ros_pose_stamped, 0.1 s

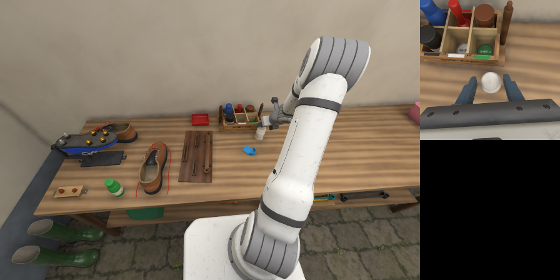R 626 -204 113, 55 8 -83, 14 -99 0, 50. Base. Head -5 50. Camera 1 143 761, 64 -6 -77, -9 -100 0
pose: {position: {x: 0.6262, y: -0.2041, z: 0.1132}, orientation: {x: -0.954, y: -0.069, z: -0.292, w: 0.021}}
gripper: {position: 0.0496}
base: {forward: 0.0000, left: 0.0000, turn_left: 0.000}
head: {pan: -0.086, tilt: 0.874}

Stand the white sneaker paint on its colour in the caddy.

pose: {position: {x: 0.6286, y: -0.2038, z: 0.1021}, orientation: {x: -0.954, y: -0.069, z: -0.292, w: 0.021}}
base: {forward: 0.0002, left: 0.0000, turn_left: 0.000}
